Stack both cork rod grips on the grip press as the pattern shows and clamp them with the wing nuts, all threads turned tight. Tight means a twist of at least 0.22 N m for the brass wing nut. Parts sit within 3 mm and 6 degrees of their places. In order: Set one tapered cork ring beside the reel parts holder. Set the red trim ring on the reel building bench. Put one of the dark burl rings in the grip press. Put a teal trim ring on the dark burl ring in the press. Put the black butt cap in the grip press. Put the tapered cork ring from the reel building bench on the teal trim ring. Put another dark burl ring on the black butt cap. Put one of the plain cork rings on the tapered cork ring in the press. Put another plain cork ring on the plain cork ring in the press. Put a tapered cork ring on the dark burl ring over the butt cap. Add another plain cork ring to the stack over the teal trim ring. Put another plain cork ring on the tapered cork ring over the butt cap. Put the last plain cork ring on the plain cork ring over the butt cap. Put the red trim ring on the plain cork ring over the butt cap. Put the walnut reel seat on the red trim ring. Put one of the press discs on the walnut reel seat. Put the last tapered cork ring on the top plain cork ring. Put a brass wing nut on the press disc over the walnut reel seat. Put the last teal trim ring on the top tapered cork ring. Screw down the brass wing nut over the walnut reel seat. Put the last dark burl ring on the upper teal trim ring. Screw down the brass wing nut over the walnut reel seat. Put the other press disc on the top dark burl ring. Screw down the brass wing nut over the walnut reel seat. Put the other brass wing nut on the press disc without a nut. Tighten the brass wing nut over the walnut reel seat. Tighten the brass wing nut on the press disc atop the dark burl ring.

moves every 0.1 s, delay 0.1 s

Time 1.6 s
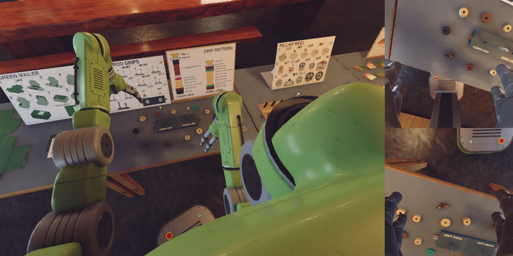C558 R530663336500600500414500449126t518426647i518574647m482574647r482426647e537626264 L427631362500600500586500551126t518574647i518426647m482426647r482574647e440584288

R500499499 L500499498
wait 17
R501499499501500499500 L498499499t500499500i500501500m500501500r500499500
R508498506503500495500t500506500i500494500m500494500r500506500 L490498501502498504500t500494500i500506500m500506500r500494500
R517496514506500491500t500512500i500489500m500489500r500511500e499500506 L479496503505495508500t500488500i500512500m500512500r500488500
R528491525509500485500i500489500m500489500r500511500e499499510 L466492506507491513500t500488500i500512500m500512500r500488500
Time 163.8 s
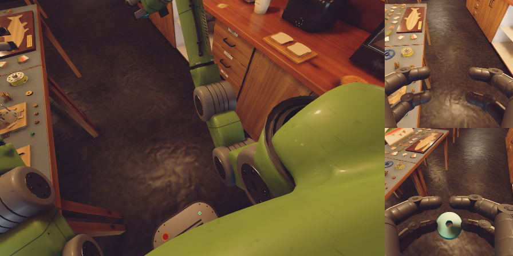C558 R455562412435550557566500575008t518484628i518508627m482524630r482477630e516583323 L363562357469551581593500536046t518531631i518469631m482469631r482531631e419578258

B500500539
B500500545
B500500551
B500500557
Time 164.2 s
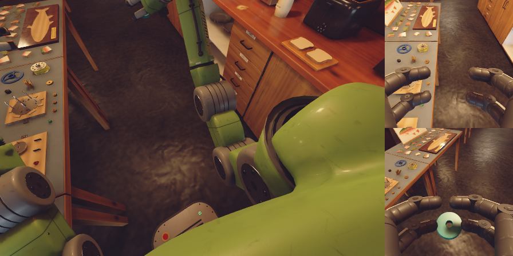C558 R455562412435550557566500575008t518484628i518508627m482524630r482477630e516582323 L363562357469551581593500536046t518531631i518469631m482469631r482531631e419578258

B500500563
B500500568
B500500572
B500500576
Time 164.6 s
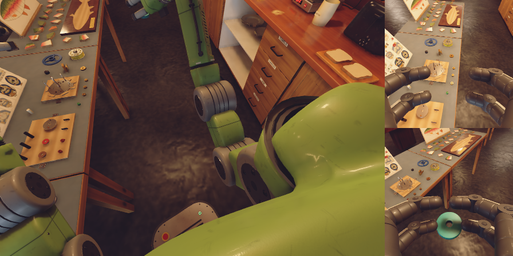C558 R455562412435550557566500575008t518484628i518508627m482524630r482477630e516582323 L363562357469551581593500536046t518531631i518469631m482469631r482531631e419578258

B500500580
B500500584
B500500586
B500500587
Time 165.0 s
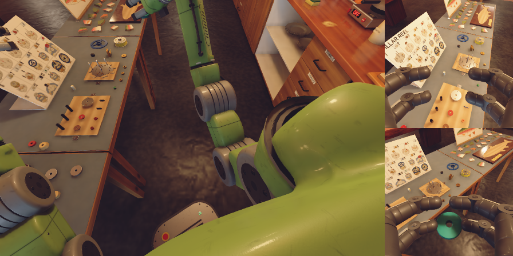C558 R455562412435550557566500575008t518484628i518508627m482524630r482477630e516582322 L363562357469551581593500536046t518531631i518469631m482469631r482531631e419578258

B500500589
B500500590
B500500590
B500500589
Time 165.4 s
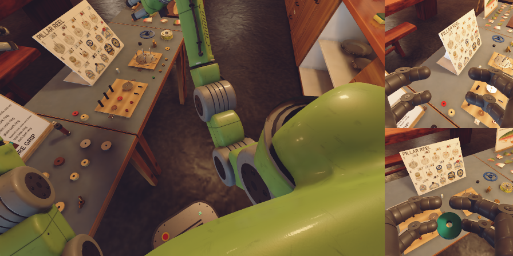C558 R455562412435550557566500575008t518484628i518508627m482524630r482477630e517582323 L363562357470551581593500535046t518531631i518469631m482469631r482531631e419578258

B500500589
B500500587
B500500584
B500500581
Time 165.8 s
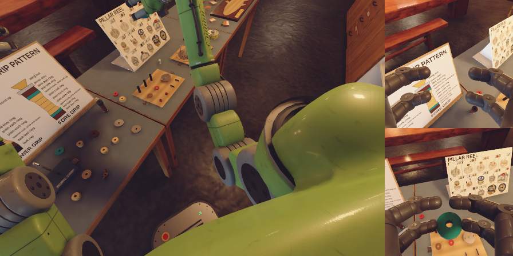C558 R455562412435550557566500575008t518484628i518508627m482524630r482477630e517582323 L363562357470551581593500535046t518531631i518469631m482469631r482531631e420578258

B500500578
B500500574
B500500569
B500500565
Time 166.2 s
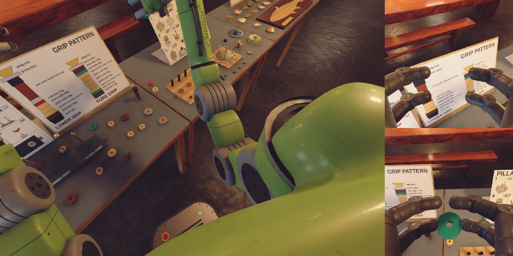C558 R455562412435550557566500575008t518484628i518508627m482524630r482477630e517582323 L363562357470551581594500535046t518531631i518469631m482469631r482531631e420578258

B500500559
B500500553
B500500547
B500500541
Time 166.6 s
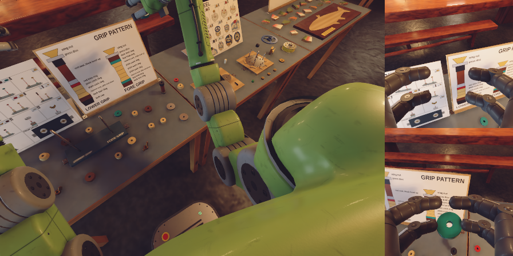C558 R455562412435550557566500575008t518484628i518508627m482524630r482477630e517582323 L363562357470551581594500535046t518531631i518469631m482469631r482531631e420578259

B500500534
B500500527
B500500520
B500500513
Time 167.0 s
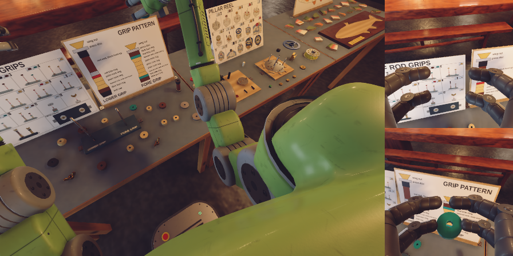C558 R455562412435550557566500575008t518484628i518508627m482524630r482477630e517582323 L363562357470551581593500535046t518531631i518469631m482469631r482531631e420578259

hold
hold
hold
hold
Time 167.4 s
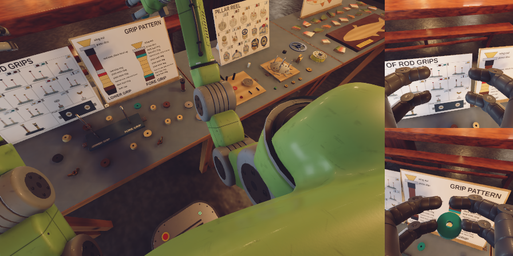C558 R455562412435550557566500575008t518484628i518508627m482524630r482477630e517583323 L363562357470551581593500535046t518531631i518469631m482469631r482531631e420578259

hold
hold
B499500500
B493499500
B484498500
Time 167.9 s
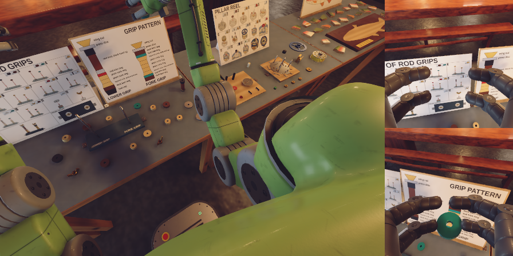C558 R455562412435550557566500575008t518484628i518508627m482524630r482477630e517582323 L363562357469551581593500536046t518531631i518469631m482469631r482531631e420578258

B481498499
B487499499
hold
hold
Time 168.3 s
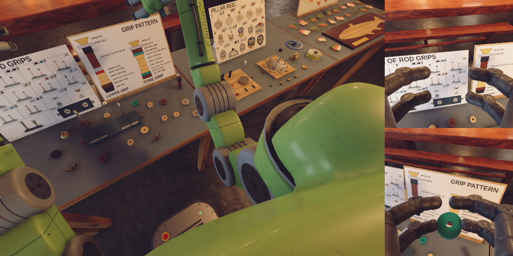C558 R455561412434549557566500575008t518484628i518508627m482524630r482477630e515583324 L363561357469550581593500536046t518531631i518469631m482469631r482531631e418578260

hold
hold
hold
hold
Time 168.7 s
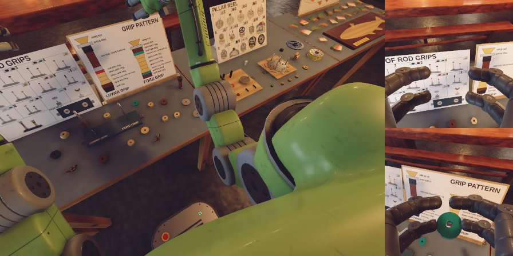C558 R455563412435550557566500575008t518484628i518508627m482524630r482477630e517582322 L363563357470551580593500536046t518531631i518469631m482469631r482531631e420578257

hold
hold
hold
hold
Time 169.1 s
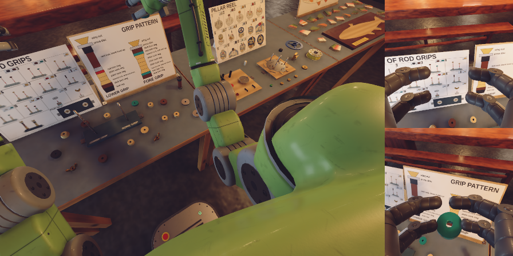C558 R455562412435550557566500575008t518484628i518508627m482524630r482477630e516583323 L363562357469550581593500536046t518531631i518469631m482469631r482531631e419578259

hold
hold
R502498497 L505504494501501501500t500502502i500497503m500497503r500503503
L508513491501502501500t500503502i500496503r500504503
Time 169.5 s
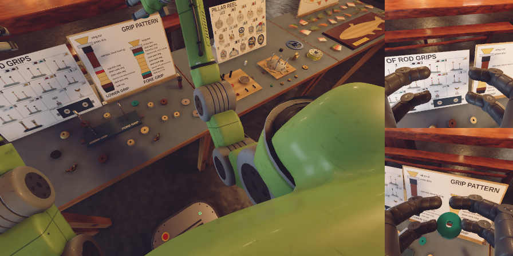C558 R455562412435550557566500575008t518484628i518508627m482524630r482477630e517583323 L363562357469550581593500535046t518531631i518469631m482469631r482531631e420578258

L511524488500505500500i500497503r500503503
L514531485500507500500t500501501
L518539481500511500500m500500501
L521543479500514500500
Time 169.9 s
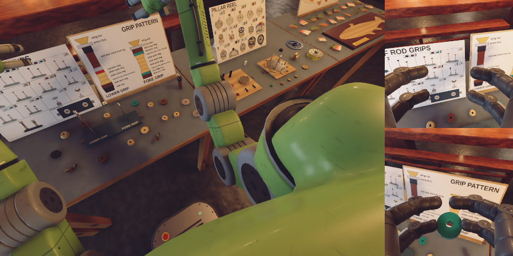C558 R455562412435550557566500575008t518484628i518508627m482524630r482477630e517582323 L368573352475550583596500529052t518534633i518466634m482466633r482534634e423586253

L523544477499516500500
L523545477499517500500
L523545478499519499500
L523546478500520499500
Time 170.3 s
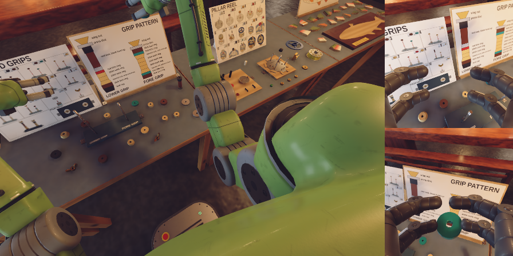C558 R455562412435550557566500575008t518484628i518508627m482524630r482477630e516582323 L377591344493550586600501507052t518534634i518466634m482466634r482534634e427597243

L523545478500521499500
L523546478500521500500
L523545477500522500500
L523544477499521499500
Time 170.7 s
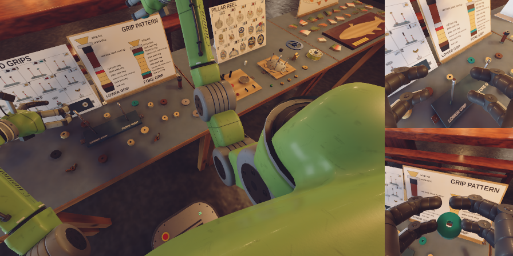C558 R455562412435550557566500575008t518484628i518508627m482524630r482477630e516582323 L387609335517550585598501479052t518534634i518466634m482466634r482534634e431605235

L523545477499521499500
L522545478500520500500
L522546478500519500500
L522546478499518499500
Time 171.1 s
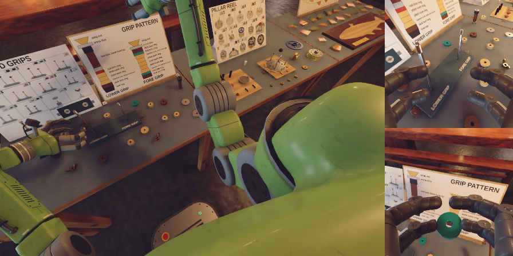C558 R455562412435550557566500575008t518484628i518508627m482524630r482477630e516583323 L397627326540550577588501453052t518534634i518466634m482466634r482534634e432610232

L521546479499517499500
L520545480500515500500
L516540483500511500500
L512533487499507500500
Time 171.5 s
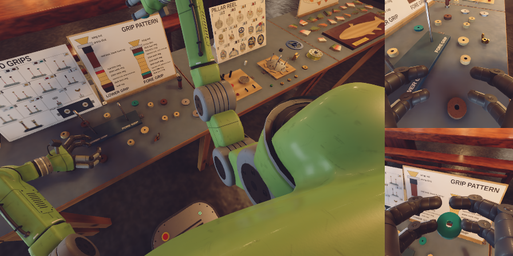C558 R455562412435550557566500575008t518484628i518508627m482524630r482477630e516583323 L406646318556550566576501435052t518534634i518466634m482466634r482534634e433614230

L508524491499505500500
L505516495
L502508498500501500500
hold
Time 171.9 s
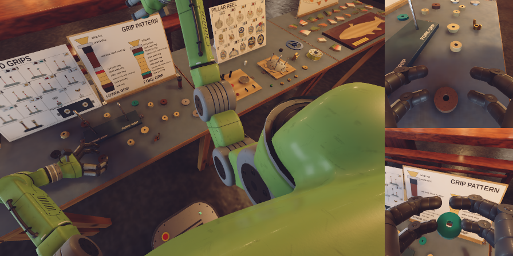C558 R455562412435550557566500575008t518484628i518508627m482524630r482477630e516583323 L409655315560550562572500431052t518534634i518466634m482466634r482534634e433617230

hold
hold
L499501501
L499504503
L499506502
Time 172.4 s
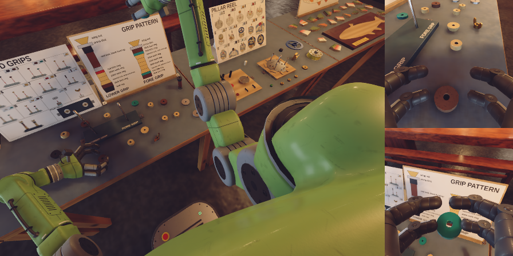C558 R455562412435550557566500575008t518484628i518508627m482524630r482477630e516583323 L408656315560550562572500431052t518534634i518466634m482466634r482534634e433618230

L500505500
L500503499
hold
hold
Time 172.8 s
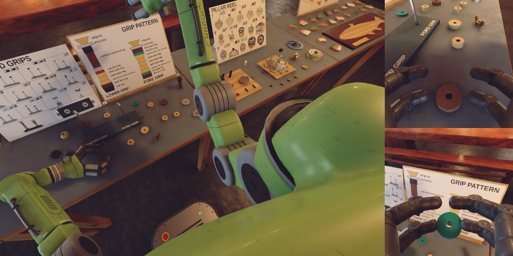C558 R455562412435550557566500575008t518484628i518508627m482524630r482477630e516583323 L408658316560550562572500431052t518534634i518466634m482466634r482534634e432618231

hold
L501501499t500494497i500505497m500505497r500494497
L501503499t500489497i500511497m500511497r500489497
Lt500489498i500511497m500511497r500489497
Lt500493499i500509498m500509498r500494498
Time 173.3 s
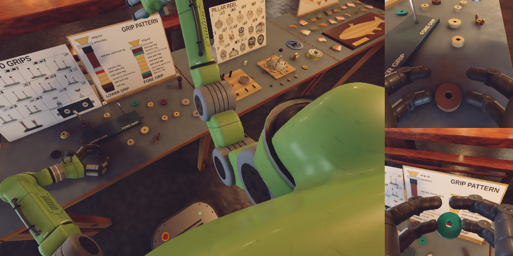C558 R455562412435550557566500575008t518484628i518508627m482524630r482477630e516583323 L408659315560550562572500431039t518527631i518472632m482472632r482528632e432619231

Lt500494499i500506499m500506499r500494499
Lt500496500i500505500m500500499r500499500
Lt500499499i500502499m500504498r500496498
Lt500498499i500504498m500507497r500493497
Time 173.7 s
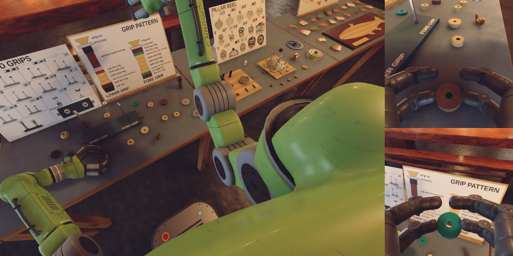C558 R455562412435550557566500575008t518484628i518508627m482524630r482477630e516583323 L408659315560550562572500431023t518519631i518480630m482475631r482525631e432619231

Lt500497498i500505497m500510496r500491496
hold
hold
hold
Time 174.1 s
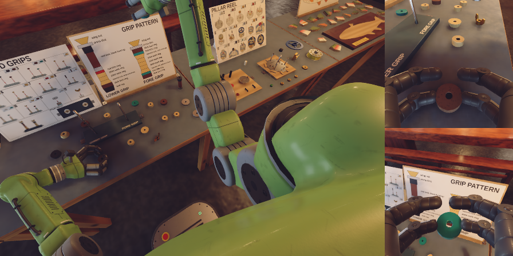C558 R455562412435550557566500575008t518484628i518508627m482524630r482477630e516583323 L408659315560550562572500431016t518517629i518484628m482477630r482524630e432619231

L501497499500501500500
L501493500500502500500
L502485503500504500500
L503477506500506500500
L505467513500510500500
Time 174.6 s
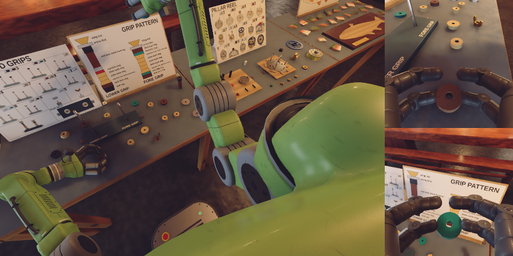C558 R455562412435550557566500575008t518484628i518508627m482524630r482477630e516583323 L408657316562550561570500429016t518516629i518485628m482477630r482524630e431617232

L508462519500513500500
L510458525500510500500
L511459529500504500500
L511461531501493500500
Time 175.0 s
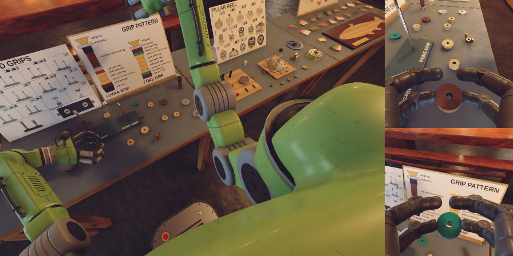C558 R455562412435550557566500575008t518484628i518508627m482524630r482477630e516583323 L411642323570550551559500419016t518516629i518485628m482477630r482524630e426610240

L511465531501482500500
L510472528500475500500
L508477525500473500500
L506482525501473500500
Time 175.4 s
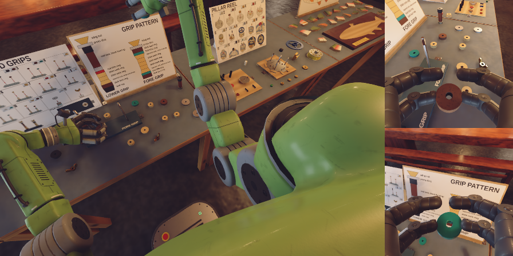C558 R455562412435550557566500575008t518484628i518508627m482524630r482477630e517583323 L415628336559551563574499432016t518516629i518485628m482477630r482524630e431608240

L506485525501473500500
L506488525501476501500
L506491523502480501500
L505495518502486501500
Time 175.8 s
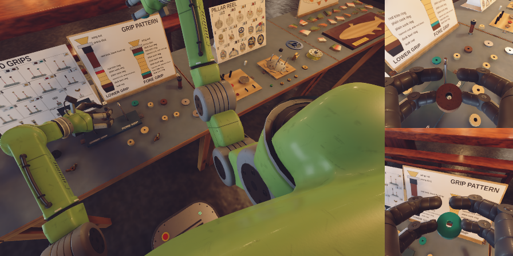C558 R455562412435550557566500575008t518484628i518508627m482524630r482477630e516583323 L417622348533551579592499462015t518516629i518485628m482477630r482524630e439610236

L504499512501491500500
L502500506
L501500501501498500500
hold
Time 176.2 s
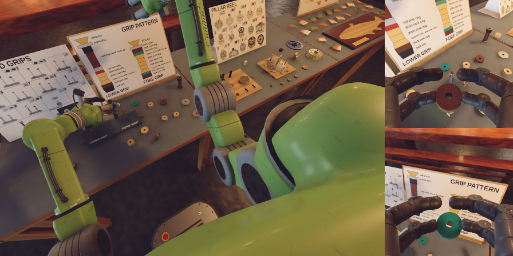C558 R455562412435550557566500575008t518484628i518508627m482524630r482477630e516583323 L418621354522550584597500475015t518516629i518485628m482477630r482524630e441611236

hold
hold
hold
L499500499
hold
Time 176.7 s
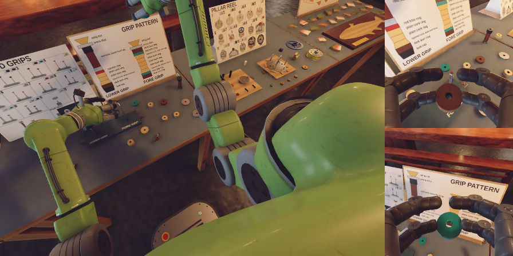C558 R455562412435550557566500575008t518484628i518508627m482524630r482477630e516583323 L419621354521550584597500476015t518516629i518485628m482477630r482524630e442611236

hold
hold
L503500506
L507500515
L510501523
